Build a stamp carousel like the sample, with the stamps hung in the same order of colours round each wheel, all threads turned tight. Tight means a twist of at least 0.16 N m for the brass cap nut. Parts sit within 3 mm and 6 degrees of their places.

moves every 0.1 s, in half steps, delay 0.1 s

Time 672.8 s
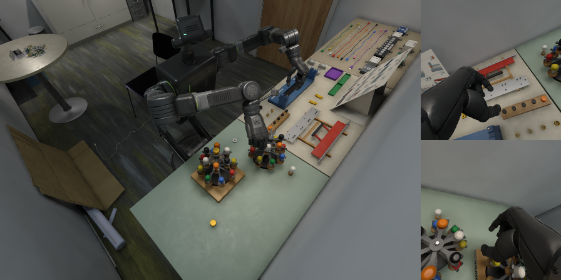C552 R533666371507600502529500404019t516523624i515571625m507543574r490540566l479539559e442616370 L594670454482596480424499565019t515477625i515429626m506457574r490459566l479461560e576650552

R378468461502484496500e359514474 L489542385493508505500
R379474459502484496500e356526481 L489542385494508503500
R377478458503484495500e358540489 L491542386494506503500
R379480459503486495500 L491540386494506503500
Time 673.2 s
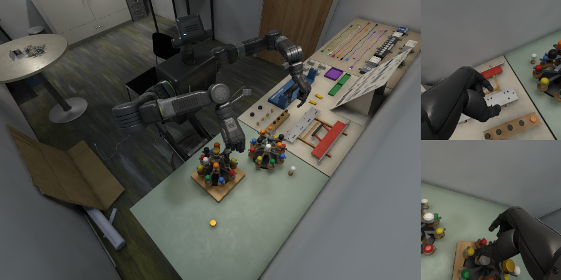C552 R510661363510599504539500408019t516523624i515571625m507543574r490540566l479539559e414620366 L592679432477595478428499569019t515477625i515429626m506457574r490459566l479461560e582650535

R380482458503486495500 L490542388494506503500
R380486458503484495500 L490542388494508503500
R380490458504484497500 L490542388494508503500e502514399
R379490459504484497500 L493540387494508503500
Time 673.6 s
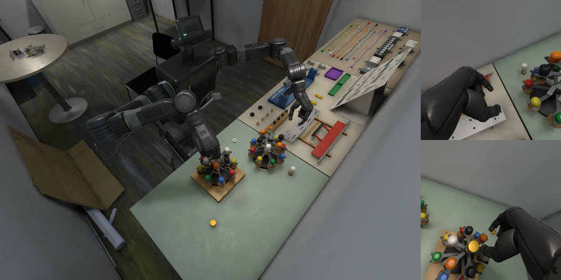C552 R487658355514599507548500412019t516523624i515571625m507543574r490540566l479539559e390635368 L590687410473593476431499573019t515477625i515429626m506457574r490459566l479461560e584653516

R380492460504484497500 L493540387494506503500
R380496462503484495500 L493544387495506504500
R397498467502486496500 L493542387494506503500
R419498477501490498500 L493540391494506503500
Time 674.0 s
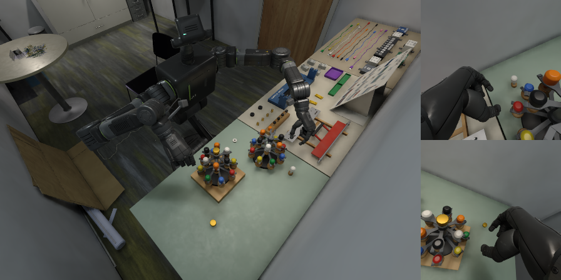C552 R464657347516598511557500418019t516523624i515571625m507543574r490540566l479539559e373650375 L588696388469592475435499576019t515477625i515429626m506457574r490459566l479461560e581658495

R450498487503494499500 L496534407494506503500
L498526428
L500514457496502503500
L502504480
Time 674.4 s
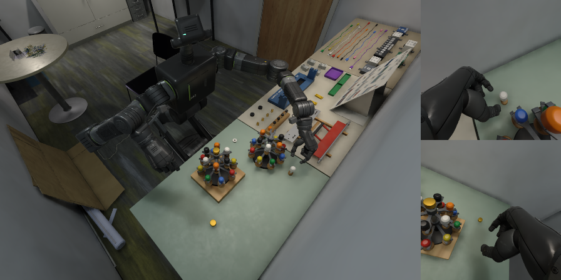C552 R455657344516598513560500420019t516523624i515571625m507543574r490540566l479539559e370654377 L587703371466590474438499579019t515477625i515429626m506457574r490459566l479461560e575663480

L504498497498500499500
hold
hold
R499498502
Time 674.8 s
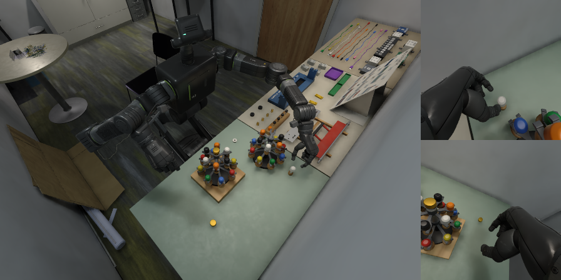C552 R455657345516598513560500420019t516523624i515571625m507543574r490540566l479539559e370654377 L587703369466590474438500579019t515477625i515429626m506457574r490459566l479461560e575663479

hold
L500496504
R502496505
hold
hold
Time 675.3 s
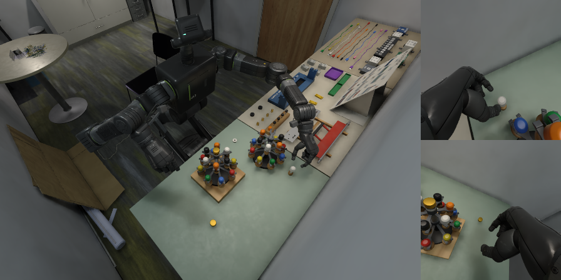C552 R456657345516598513560501420019t516523624i515571625m507543574r490540566l479539559e370654377 L587703369466590474438500579019t515477625i515429626m506457574r490459566l479461560e575663480

R501498503
hold
L498500504
L492516498e497502496
L486536492t500497500i500505500e494512490
L481546490t500495500i500507500e491520486
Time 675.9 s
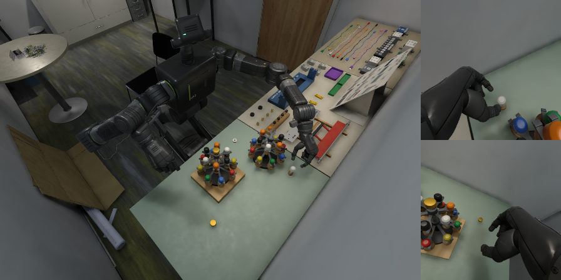C552 R456657345516598513560501420019t516523624i515571625m507543574r490540566l479539559e371654376 L586705369466590473438500579019t515477625i515429626m506457574r490459566l479461560e574663479

L482544490t500495500e491522488
L489526494t500495500i500506500e494514494
Lt500495500e497506496
L499500502t500499500i500503499
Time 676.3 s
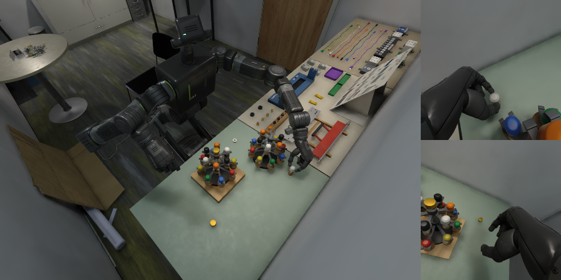C552 R456657345516598513560501420019t516523624i515571625m507543574r490540566l479539559e371654376 L583712367466590473438500579011t515472625i515436626m506456574r490459566l479461560e573667478

Lt500496499i501507498m500500499l500500499
Lt500493498i501510497m500500497r500500497l500500497
L503488506l501500497
L509470512500498500500t501490497i501509497m500500497r500500497
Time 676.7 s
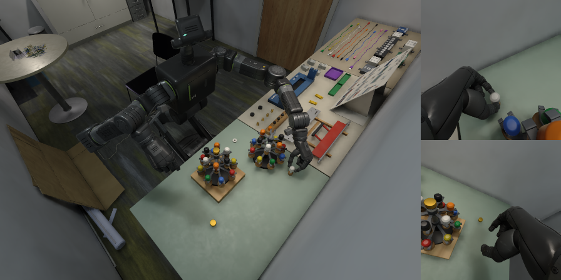C552 R456657345516598513560501420019t516523624i515571625m507543574r490540566l479539559e371654376 L583712367466590474438500579009t515471625i515438625m506456572r490459564l479461558e574666478

L519446519500496500500m500500497r500500497l501499497
L525422529500494500500m500500497
L521412545499488502500t501489497i502510497m500500497r500500497
L503412565497482501500m500500497r500500497l500500498e531448569
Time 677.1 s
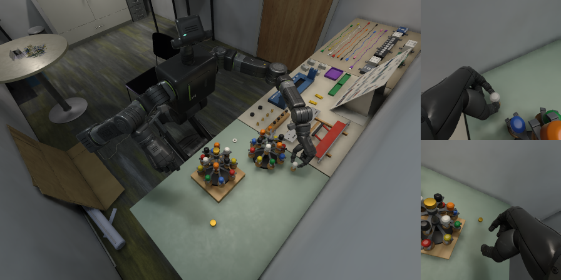C552 R456657345516598513560501420019t516523624i515571625m507543574r490540566l479539559e371654376 L587702370467590473436500577009t515471624i515438625m506456569r490459561l479460555e577660483

L489422583500478500500m500500497l500500498
L480426592500476500500m500500497r500499497l500500498
L474434595502476501500m500500497l500499498
L466442597502476501500m500500497
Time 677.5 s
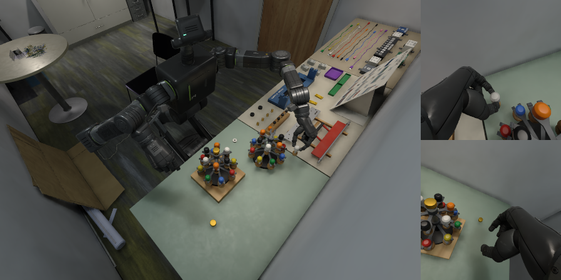C552 R456657345516598513560501420019t516523624i515571625m507543574r490540566l479539559e371654376 L585687386471590467425500566008t515471624i516438625m506456565r490459558l479460553e582651499

L458458598501476503500e510470578
L450472596500476504500m500499499r499499499l500499499e506476576
L442486582499480506500
L434494555499486506500
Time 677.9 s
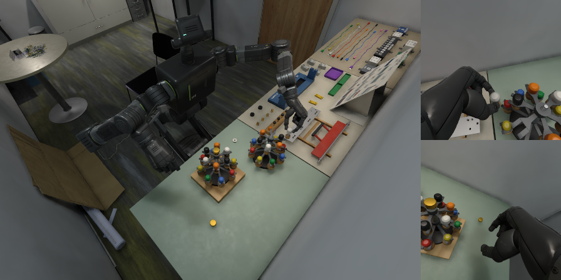C552 R456657345516598513560501420019t516523624i515571625m507543574r490540566l479539559e371654376 L577679403476589462415500553009t515471624i516438625m506455563r490458556l478459551e584647514

L437500528
L442500510501498503500
L461500501
L479500500
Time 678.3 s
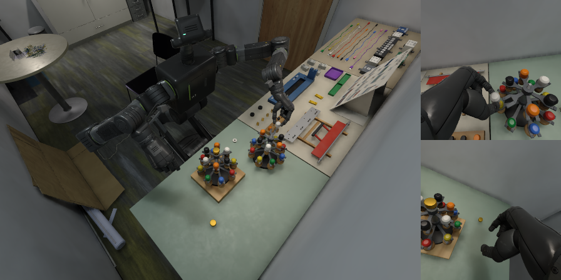C552 R456657345516598513560501420019t516523624i515571625m507543574r490540566l479539559e371654376 L566679408476589461413498549009t515471624i516438625m506455563r490458556l478459551e583646513

L495500502
hold
hold
hold
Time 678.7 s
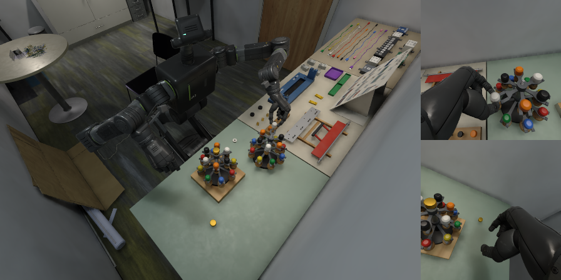C552 R456657345516598513560501420019t516523624i515571625m507543574r490540566l479539559e371654376 L564679408476589461413498549009t515471624i516438625m506455563r490458556l478459551e583646513

hold
L498500495501500503500
L496502486
L493504480
L490504476
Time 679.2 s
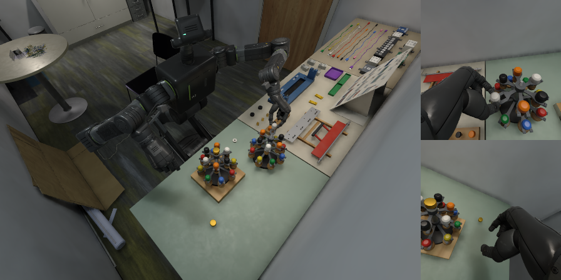C552 R456657345516598513560501420019t516523624i515571625m507543574r490540566l479539559e371654376 L563680406474589461413496549009t515471624i516438625m506455563r490458556l478459551e583646510

L491506479
L492506482
Lt502489497i501510497r500499500
L498500499
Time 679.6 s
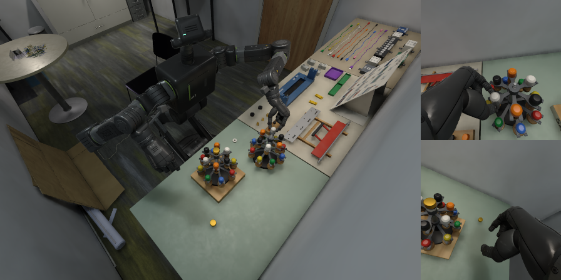C552 R456657345516598513560501420019t516523624i515571625m507543574r490540566l479539559e371654376 L562681402474589462413496549009t515471624i516438625m506455563r490458556l478459551e583647506

Le499492502
hold
hold
hold
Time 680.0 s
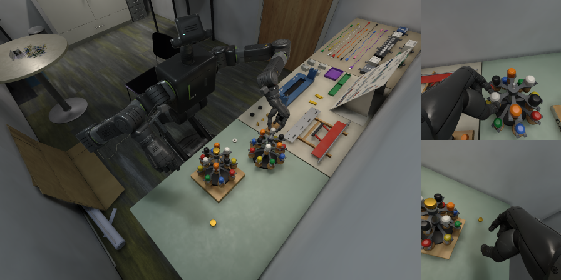C552 R456657345516598513560501420019t516523624i515571625m507543574r490540566l479539559e371654376 L562682402475589461413496549009t516471624i516438625m506455563r490457556l478459551e583646506

L501500503t501495499i501505499
L501502503t499500500i500501500
L501502503t500501500i500499500
Lt500502500i500499500
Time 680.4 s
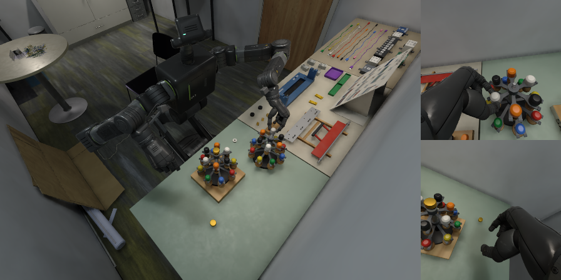C552 R456657345516598513560501420019t516523624i515571625m507543574r490540566l479539559e371654376 L562682402475589461413496549011t516472624i516437626m506455563r490457556l478459551e583646506

Lt500502500i500498500
Lt500503500i500497500
Lt500505500i500493500m500502503r500501502l500500502
Lt500503500m500502505r500502506l500501503
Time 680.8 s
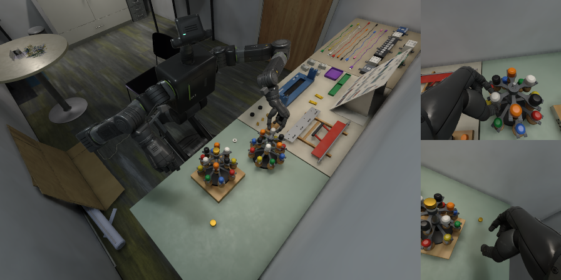C552 R456657345516598513560501420019t516523624i515571625m507543574r490540566l479539559e371654376 L562682402475589461413496549016t516475624i516434626m506455563r490457557l478459551e583646506

Lm500501509r500501505l501502506
Lt499501500m500500506r500501503
L502494513i499499500m500499506r500500502l500500503
L507484529498500495500t499501500m500500502r500500502l500500502
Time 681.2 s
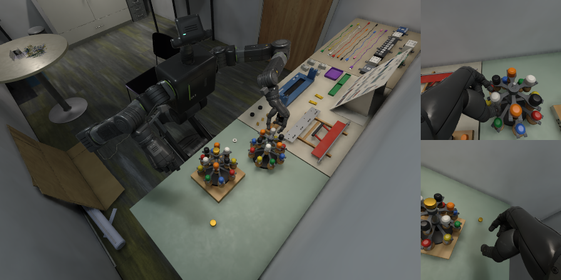C552 R456657345516598513560501420019t516523624i515571625m507543574r490540566l479539559e371654376 L562682403475589461413496549020t515477624i515429626m506457573r490459562l478460557e583646506

L492488548503500490500t500501500m500500502r500500502l500500502
L462504561512500486500m500500501r500500502l501501502
L431530560519500485500r500500502
L414548549523500487500e494486460
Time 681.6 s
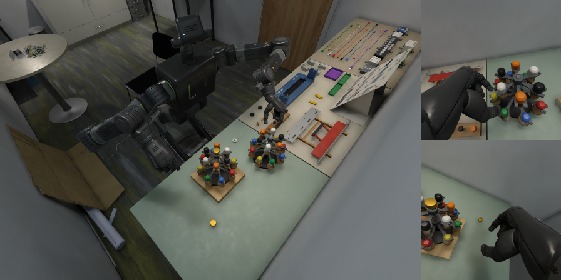C552 R456657345516598513560500420019t516523624i515571625m507543574r490540566l479539559e371654376 L556683412482593467413500549020t515478624i515428626m506457574r490459564l479461559e583645509

L410560536523500487500l500500501e485486431
L409568526525500488500r500501501e481490413
L408574519525500487500
L408574514525500488500
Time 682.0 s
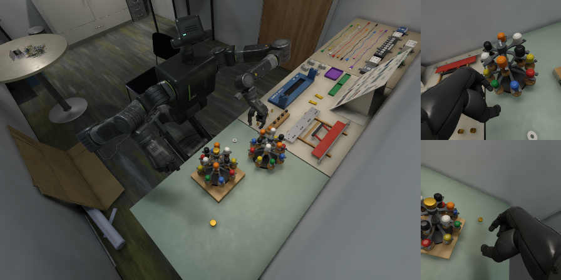C552 R456657345516598513560501420019t516523624i515571625m507543574r490540566l479539559e371654376 L539696418490598481413500549020t515478624i515428626m506457574r490460566l478461560e579643494

L411576509523502487500
L416574504523502487500
L427564501519500490500
L444548499514500491500e449518422
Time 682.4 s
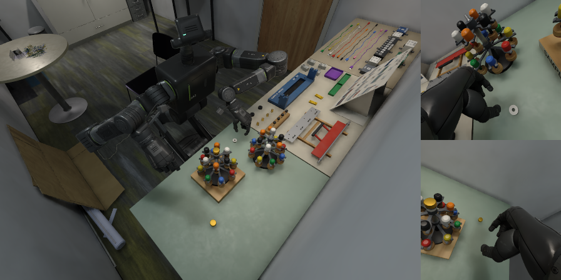C552 R456657345516598513560501420019t516523624i515571625m507543574r490540566l479539559e371654376 L523710419498600496413500549020t515478624i515428626m506457574r490460566l478461560e570648472

L466530500509500496500
L484514500504500497500
hold
hold
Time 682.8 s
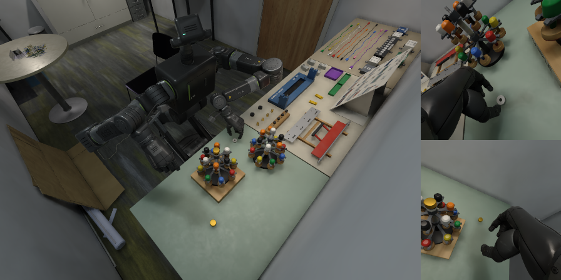C552 R456657345516598513560501420019t516523624i515571625m507543574r490540566l479539559e371653376 L519715419500600500413500549020t515478624i515428626m506457574r490460566l478461560e565649466

L501496503
L501500503
L501516503
L499532502t500497500i500505500
L500542500t500492500i500507500
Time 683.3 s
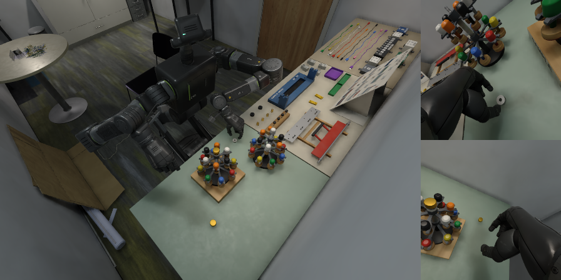C552 R456657345516598513560501420019t516523624i515571625m507543574r490540566l479539559e371653376 L519716419500600500413500549020t515478624i515428626m506457574r490460566l478461560e565651466

L500540500t500490500
L500526500t500496500i501507499
Lt500496500
Lt500499499i501505499
